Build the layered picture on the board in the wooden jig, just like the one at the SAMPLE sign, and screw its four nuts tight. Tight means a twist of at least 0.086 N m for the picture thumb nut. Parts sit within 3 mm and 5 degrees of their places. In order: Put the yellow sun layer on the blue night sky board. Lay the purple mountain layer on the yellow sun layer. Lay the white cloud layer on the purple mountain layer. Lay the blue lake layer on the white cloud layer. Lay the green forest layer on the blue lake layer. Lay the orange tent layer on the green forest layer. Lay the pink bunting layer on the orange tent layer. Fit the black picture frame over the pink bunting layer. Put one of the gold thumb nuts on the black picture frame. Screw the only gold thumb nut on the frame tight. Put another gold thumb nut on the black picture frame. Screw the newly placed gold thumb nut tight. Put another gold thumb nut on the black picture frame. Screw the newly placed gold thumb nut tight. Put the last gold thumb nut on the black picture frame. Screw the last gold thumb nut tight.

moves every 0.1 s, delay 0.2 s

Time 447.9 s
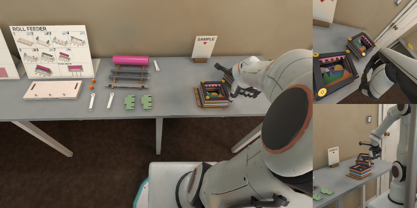C555 R597649364501600500576500565002t525550654i526582656m509564589r486561579l469559572e539529260 E500554

hold
Rt500505498i501494497
hold
R500500500
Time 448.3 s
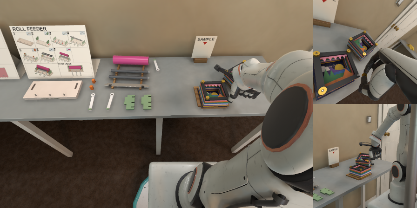C555 R597649364500600500577499564002t525550654i526582656m509564589r486561579l469559572e539529260 E500554

hold
R501500501
hold
hold
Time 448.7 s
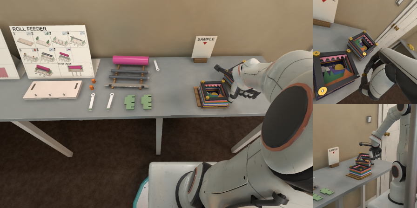C555 R598649364500600500577500564002t524550654i526582656m509564589r486561579l469559572e539529261 E500554

hold
R494502504
R489505508500499501500
R492507507
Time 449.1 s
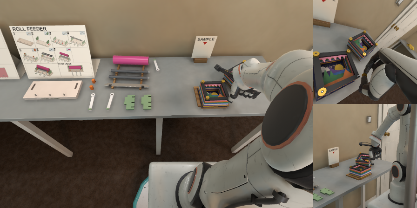C555 R598649365500600500577500564002t524550654i526582656m509564589r486561579l469559572e539529261 E500554

R498506504500500500500
R500505501
R500504500
hold
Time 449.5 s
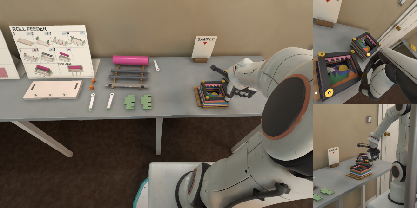C555 R595652367500600500576500565002t524550654i526582656m509564589r486561579l469559572e540529264 E500554

hold
hold
R500501499
R500503499
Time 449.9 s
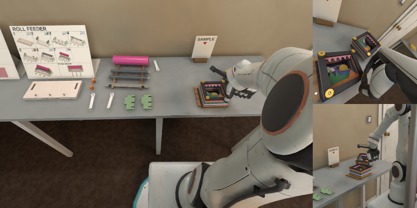C555 R595653367500600500576500565002t524550654i526582656m509564589r486561579l469559572e541529264 E500554

hold
hold
hold
R499500499500511500500t502507498i501493497
R498500499500523500500t502511496i502490495m500500501l501500501
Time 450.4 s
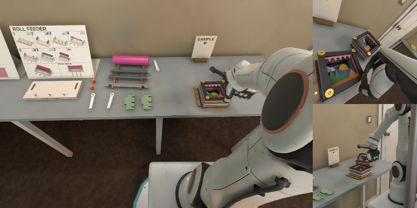C555 R595654367500600500576500565002t524550654i526582656m509564589r486561579l469559572e541529265 E500554

R497500499500534500500t502512495i502488494
R498500500499543500500m499500500
R498500501499548500500m500500499
R498500501499548500500
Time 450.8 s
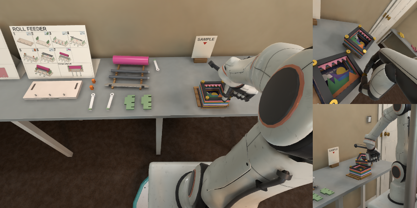C555 R594654367499600501596500529001t524551654i526582656m509564590r486561580l469559573e542530273 E500554

R498500501499551501500
R499500501499555501500
R499501502498557501500
R499501502498557502500
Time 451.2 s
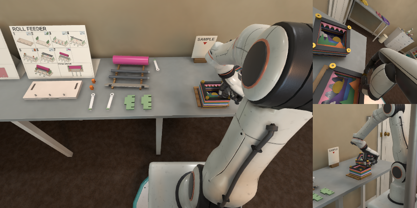C555 R594654367500600502589501454001t524551654i526582656m509564589r486561580l469559573e545536294 E500554

R500501501499557502500
R501501501500557501500
R501501501500557501500
R501501500500557502500t502510496i502489494l500500499
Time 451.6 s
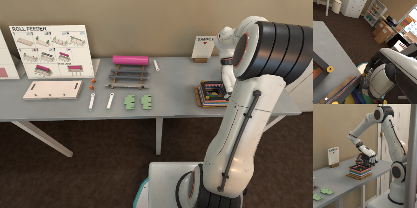C555 R593654367501600500510500401001t524551654i526582656m509564589r486561580l469559573e555546311 E500554

R501501499501551502500t501505499i501495498l500500499
R501501499501544501500t500500499i500500501l500500501
R501500498501529501500t500499500i500501501l500500501
Rt501499500i500502500
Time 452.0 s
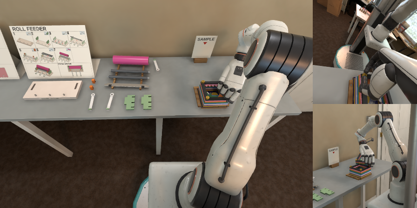C555 R593654368501600499437500422002t524549655i526582656m509564589r486561579l469559572e566551313 E500554

Rt501499500i500503499l501500500
R500500499501500501500
R500499499t500499500
R499497499501488500500
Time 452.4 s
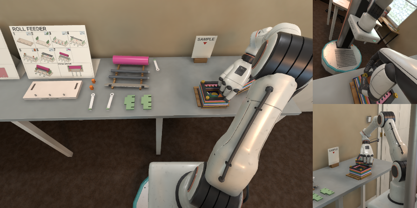C555 R593654368500600499430500429005t524548655i526585656m509564589r486561580l469559573e567551312 E500554

R497495499501471500500
R497496499500457500500i499501501m500499506r500498505l501498503
R498498499500447499500m500499508r500498506l501497504
R499499498500443499500m500499507r500498506
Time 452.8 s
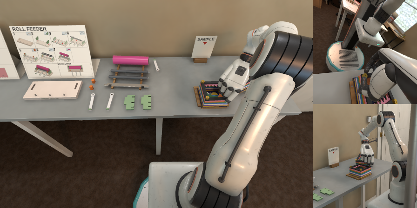C555 R593653368499600501462500408006t524547655i525586656m509563591r486560581l469559573e562550313 E500554

R499498498499443498500m500499505r500498504l501498503
R500498498499442498500m500500503r500498504l501498504
R500498498500443498500m499500503r500499506
R501498498500444499500m499500503r500501504l500500502
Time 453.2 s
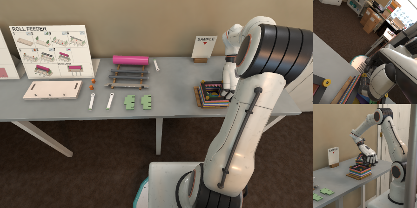C555 R593653367499600501537501407006t524547655i525587656m509562599r486557587l470555578e550542305 E500554

R501498498500443499500m500500503r500500503l501500502
R501498498501445499500m500500503r500500502l501500502
R500498498501448499500m500500503l501500502
R501498499501450499500t500501499i500499499m500500503l500501503
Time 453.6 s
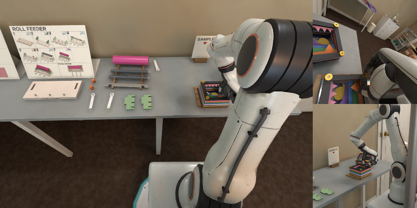C555 R594653366499600499595501468006t524547655i525587657m509562602r486557592l470555582e544532285 E500554

R502498499502452499500t501505498i501496498m500500499r500500498l500501500
R502498500502457500500t500505500i500495500m500500501r499500500l500501501
R501499500502467500500i500496501r500500501l500500501
R501499500502477499500t500499500i500501500r500500501
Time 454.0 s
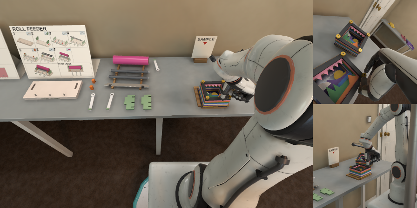C555 R595653367499600499588502547002t525550654i525584656m509561603r486557593l470555583e541529268 E500554

Rt500501498i500498498m500501499r500500498l500500499
R500499500501498500500t500503498i501496498m500501497r500501496l501501497
Rm500500496l501501497
Rt500502500m500500496r500501496l501501497
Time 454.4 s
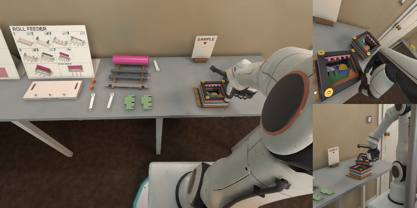C555 R595653367500600500576500565001t524551653i526583656m509562603r486557592l470556583e540529264 E500554

R500500499500505500500m500500496r500501496l500501497
R500500499500515500500t501503500m500500496l500501497
R499501499500527500500r500501497l500500498
R499501498500538500500
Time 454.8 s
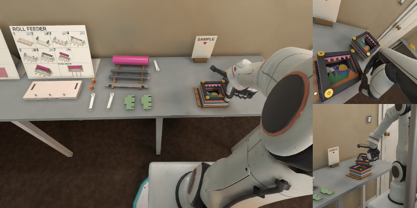C555 R595653367500600500580500560000t524551654i526582656m509562598r486558587l470557579e541529265 E500554

R498501499499545500500r499500500
R497501499499548500500i500498500m500500501
R497502500499550500500t500504499l501500501
R498502500499553501500m500500502r500500501
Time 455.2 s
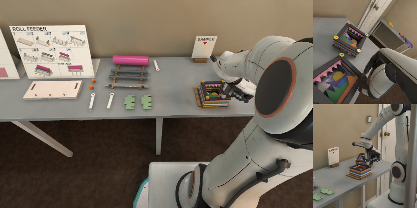C555 R594652366500600502600500495000t525551654i526582656m509562597r486558586l469557578e543531278 E500554

R498502501498556502500
R498503501498557502500t501504498r500500501l500500501
R498503501498558501500i500498499
R499503501499558501500
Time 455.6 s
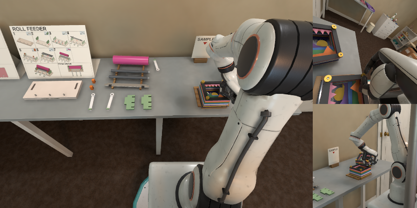C555 R593652367500600501571501430000t524551655i526582656m509562598r486558587l470557579e548539300 E500554

R499503501500558502500
R500503501500557502500
R500503501500555502500t500503499
R500502500501549502500t500501500i500499500
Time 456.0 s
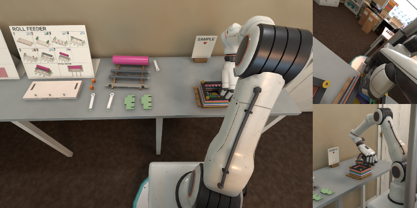C555 R593652368501600500490501401000t525551654i526582655m509562598r486558587l469557579e559549312 E500554

R500502499501539502500t500499500i500501500
R499502498501521502500t500499500i500502500
R499501498501502501500t500498500i499503500
R500501498501482501500t500498500
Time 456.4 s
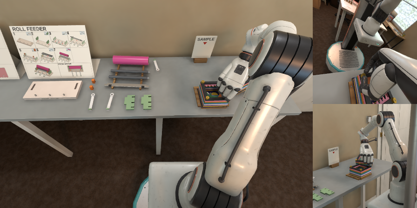C555 R592652368500600499431500428001t524550654i526582655m509562598r486558587l469557579e566551312 E500554

R500500499501465501500
R499499499500453500500t501498500i500501500
R499499498500446499500i500501501m500500503r500499502l500499502
R499499497500442499500t500499501i500501501r500500503l501499503
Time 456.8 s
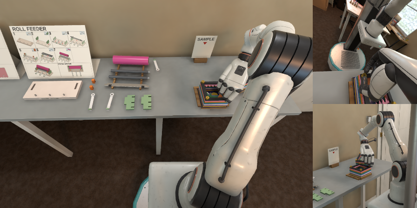C555 R593653368499600501469500405004t524548654i525585655m509562599r486558587l469557579e561550313 E500554

R500498497500443499500i500501501m500500503r500499504l501499503
R500498498500443498500m499500503r500500503l501500502
R500498498500443498500m499500503r500500503l501500502
R501498498500442499500m500500503r500500502
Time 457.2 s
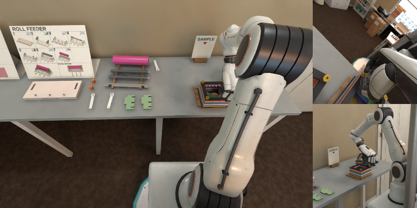C555 R593653367498600501544501410006t524547655i525586656m509562602r486558591l470556583e549540303 E500554

R502498498500444499500
R501498499501446499500
R501498499501449499500t500502500i500499500
R501499499501452499500t500503499i500498499
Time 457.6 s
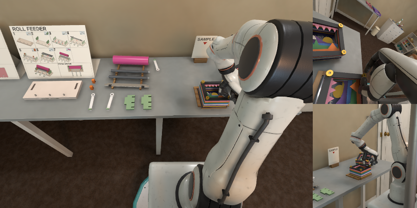C555 R594653366499600499597501476006t524547655i525587657m509561605r486558594l470556584e543532282 E500554

R501499500502454500500t500501500i500498500
R502499500502461500500t500504500i500495500
R502499500502471500500t500499500
R501498501502483500500t500501499i500499499
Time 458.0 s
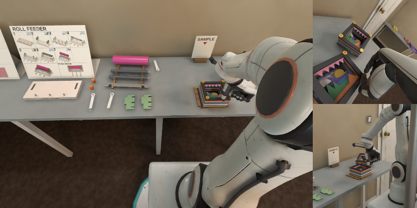C555 R595653367499600498585501552003t524549655i525584657m509561605r486558594l470556584e541529267 E500554

R501499500502495500500t500506497i501496496m500500496r500500497l500500497
R500499499501508500500t501511495i502492495m500499495r500500496l501500496
R499499499501520500500t501509497i501494497m500500495r500500496
R498500499500532500500t501506498i501495499m500500495r500500496l501501496
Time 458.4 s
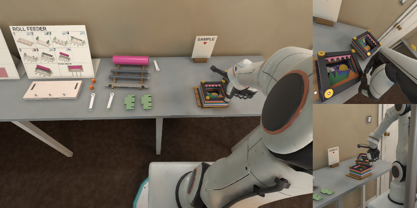C555 R595653367499600500580501561000t524550654i526582655m509561602r486557591l470556582e541529265 E500554

R498500499499542500500m500500495r500500496
R498501499499547500500t502507497i501494498m500500496r500501496l500501497
R497502500499548500500t502508496i501493497m500501497r500501497l500501497
R497502500499551500500t502509496i501492497m500501497r500501497
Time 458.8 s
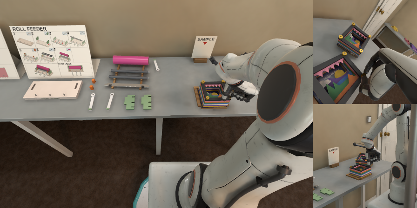C555 R595652366499600501599500515000t524551654i526581655m509561596r486557586l470557578e542530275 E500554

R497502501498555501500
R498502501498556502500t502511495i501491496m500501498r499502498l500501498
R498502502499557502500
R498502502499556501500t503512494i502490495m500501498r499502498
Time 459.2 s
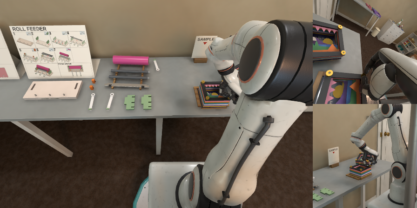C555 R593652366500600501572500430000t524551654i526581656m509562592r486559583l470558575e547537297 E500554

R498502502499557501500
R499503502500557502500t503512495m500501498r500501498l500501499
R500503502501557502500t502511495i501491496r500501498
R500502501501553502500t501506498i500495498r500500499
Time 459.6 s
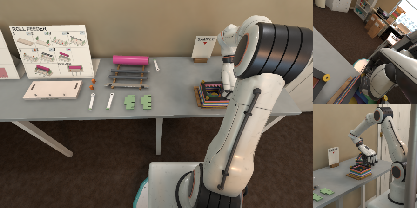C555 R593652367501600500504500400000t524551654i526581656m509564591r485561581l469559574e557548312 E500554

R500502500501547502500t500499500i500499500m500499501r500500501l500499501
R500502500501532502500i500501500
R499502500501514502500t500498500i500502500r500500501
R499502499501503501500t500497500i500503500l501500500
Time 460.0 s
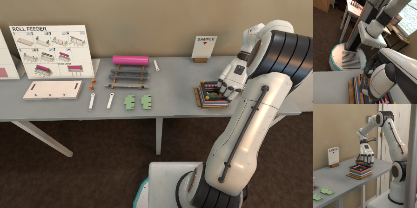C555 R592652368501600499434500425001t524550654i526581656m509563590r486561581l468559573e566551312 E500554

Rt500497500i500503500
Rt501498500
R500499499501491500500
R500498499500475500500i499501500m500499504r500499502l500499502
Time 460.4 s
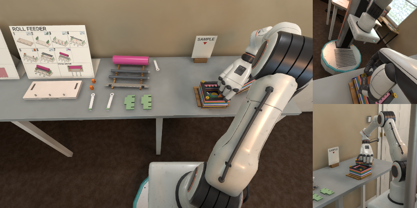C555 R592653368500600500430500429006t524547654i526585656m509563591r486561582l469559574e566551311 E500554

R499498499500460500500i500501501m500499508l501498505
R499499498500449500500i500501501m500499510r500496506l500499505
R499499497500444499500t500500501i500501501m499500508r500497506l500500505
R499498497500443498500m499500506r500498505l500501504
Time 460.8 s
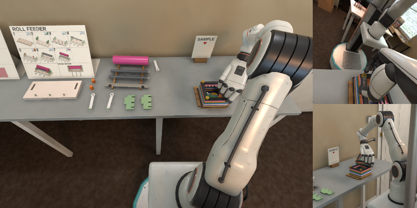C555 R593653367499600501478501402006t524546654i526586656m509562599r486558585l469557578e560549312 E500554

R500498498499442498500r500500503l501500502
R501498498499443498500m500500502r500500503l501500502
R501498498500442499500r500500503l501499501
R501498498500443499500m500500501l500499501
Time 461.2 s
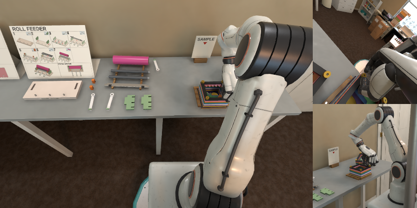C555 R593653366499600500561501421007t524546655i525587657m509561604r486557591l469557582e548539301 E500554

R501498499501445499500r500501502l500499501
R501498499501448499500l501499501
R502498499501450499500t500501499i500499499l501499501
R502499499502452499500t500504498i500496498m500501499r500500498l501500500
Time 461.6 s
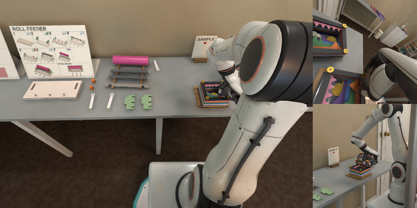C555 R594653366499600499600501494007t524546655i525587657m509561605r486557594l469556584e543531280 E500554

R501499500502456500500t500504500i500496500m500501501r500499500l500500501
R501499500502465500500t500499501i500496501r500500501
R502498501502474499500t500498501i500499501r500500501
R501498500502487500500t501504498i501497497m500500498r500501498l501500498
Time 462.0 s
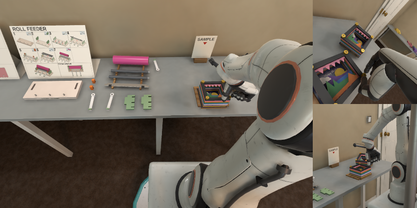C555 R595653367499600499583501556003t524549655i525584657m509562605r486557594l470556585e541529266 E500554

R500499499501500500500t501511496i502491495m500499495r500500496l501500496
R500499499501513500500t501514494i502488494r500500496
R499499499501525500500t501509497i501492497m500500495r500500496l501501496
R498500499500536500500t501510496i501491496m500500495r500500496l501501496
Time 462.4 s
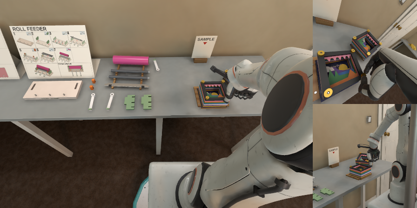C555 R595653367500600500579501561000t525551654i526581655m509561602r486557591l470556582e541529265 E500554

R498500499499544500500t502511495i502490495m500500496r500500496
R497501500499548500500t502512495i502489495m500500496r500501496l500501497
R497501500499549500500m500500496r500501496l500501497
R497501501499553501500m500500496r499501496l500501497
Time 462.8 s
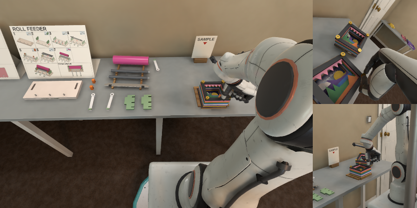C555 R594653366500600501600500508000t524551654i526581656m509561596r486557586l470557578e543530277 E500554

R498501501498556501500t502511495m500501496r499501497l500501497
R498501502498557502500t502510495i502491495r499502497
R498502502499557502500t501509496i501492496m500502498l500501498
R498502502499557502500t501508496r500502499
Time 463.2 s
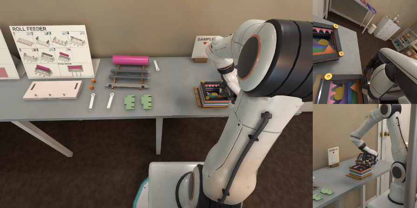C555 R593652366501600501566500425000t524551655i526581657m509562590r486559581l469559573e547538299 E500554

R499502502499557502500i501493496r500502499
R499502501500558502500t501507497
R500502501501556502500t501506497i501494497
R500502500501550502500t500502499i500498499
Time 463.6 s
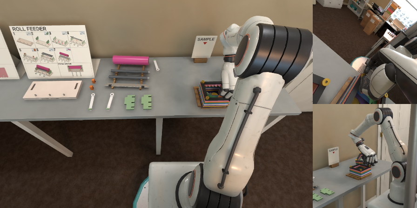C555 R592653367501600500495500400000t524551654i526581656m509564589r486560580l469559572e558548312 E500554

R500502500501541502500t500499500i500500501r500499500
R500501500501525502500i500502500
R500501499501508501500t500498500
R499501499501486501500t500497500i499503500
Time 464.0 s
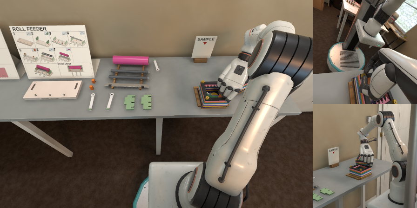C555 R592653368500600499430499428002t524550654i526582656m509564589r486560580l469559572e566551312 E500554

R499500498501468501500t500496500i499503500
R499499498501454500500t501497501
R500499498500446500500t501499501i500502500m500499505r500499502l500499502
R499499498500443499500m500498510r500498509l501497508
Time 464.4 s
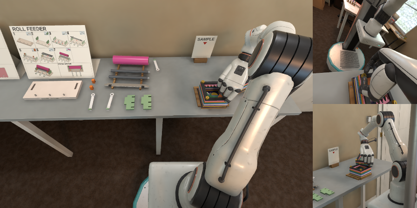C555 R592653367499600500456500410007t524547654i525585656m509564589r486560580l469559572e561549312 E500554

R500499498500443499500t500501500m500498511l500499506
R500498498500442499500m500500509r500499505l500499503
R501498498500442499500m500500503r500500503l501498504
R501498498500442499500m500500503r500500503l501498504
